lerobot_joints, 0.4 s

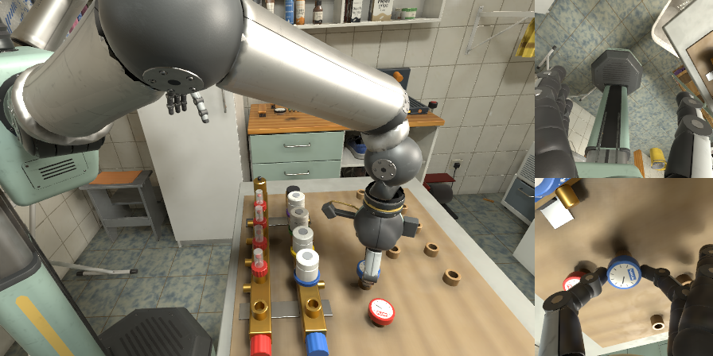R joints -10 114 -18 91 -60 23 72, 382 -650 58, 1 0 -100, 92 40 1, 35, tips 0 -27 144, 23 90 139, 0 25 146, -23 90 139. L joints 136 6 -105 106 -65 41 -77, 408 -47 239, 0 0 -100, 0 -100 0, 126, tips 0 76 145, 23 -74 147, 0 -74 147, -23 -74 147. Torso joints 737. Base. Camera 6 -770 482, 60 61 -52, 69 -72 -4
{"right_j1.pos": -10.1, "right_j2.pos": 114.5, "right_j3.pos": -18.2, "right_j4.pos": 91.1, "right_j5.pos": -59.7, "right_j6.pos": 23.4, "right_j7.pos": 72.1, "right_grip.pos": 27, "right_thumb_x.pos": 0.0, "right_thumb_y.pos": -27.0, "right_thumb_z.pos": 144.2, "right_index_x.pos": 23.0, "right_index_y.pos": 89.7, "right_index_z.pos": 139.5, "right_middle_x.pos": 0.0, "right_middle_y.pos": 25.4, "right_middle_z.pos": 145.9, "right_ring_x.pos": -23.0, "right_ring_y.pos": 89.6, "right_ring_z.pos": 139.3, "left_j1.pos": 136.4, "left_j2.pos": 5.5, "left_j3.pos": -105.5, "left_j4.pos": 106.2, "left_j5.pos": -65.4, "left_j6.pos": 41.3, "left_j7.pos": -76.5, "left_grip.pos": 100, "left_thumb_x.pos": 0.0, "left_thumb_y.pos": 75.7, "left_thumb_z.pos": 144.9, "left_index_x.pos": 23.0, "left_index_y.pos": -74.1, "left_index_z.pos": 146.5, "left_middle_x.pos": 0.0, "left_middle_y.pos": -74.1, "left_middle_z.pos": 146.5, "left_ring_x.pos": -23.0, "left_ring_y.pos": -74.1, "left_ring_z.pos": 146.5, "t1.pos": 736.9, "forward.pos": 0.0, "left.pos": 0.0, "turn_left.pos": 0.0}

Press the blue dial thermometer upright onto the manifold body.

{"right_j1.pos": 12.4, "right_j2.pos": 117.5, "right_j3.pos": -33.0, "right_j4.pos": 100.0, "right_j5.pos": -66.1, "right_j6.pos": 22.9, "right_j7.pos": 100.5, "right_grip.pos": 16, "right_thumb_x.pos": 0.0, "right_thumb_y.pos": -6.0, "right_thumb_z.pos": 137.2, "right_index_x.pos": 23.0, "right_index_y.pos": 84.4, "right_index_z.pos": 142.5, "right_middle_x.pos": 0.0, "right_middle_y.pos": -6.6, "right_middle_z.pos": 132.9, "right_ring_x.pos": -23.0, "right_ring_y.pos": 81.6, "right_ring_z.pos": 143.4, "left_j1.pos": 136.4, "left_j2.pos": 5.6, "left_j3.pos": -105.4, "left_j4.pos": 106.3, "left_j5.pos": -65.4, "left_j6.pos": 41.3, "left_j7.pos": -76.5, "left_grip.pos": 100, "left_thumb_x.pos": 0.0, "left_thumb_y.pos": 75.8, "left_thumb_z.pos": 144.9, "left_index_x.pos": 23.0, "left_index_y.pos": -74.1, "left_index_z.pos": 146.5, "left_middle_x.pos": 0.0, "left_middle_y.pos": -74.1, "left_middle_z.pos": 146.5, "left_ring_x.pos": -23.0, "left_ring_y.pos": -74.1, "left_ring_z.pos": 146.5, "t1.pos": 736.8, "forward.pos": -0.1, "left.pos": 0.0, "turn_left.pos": 0.0}
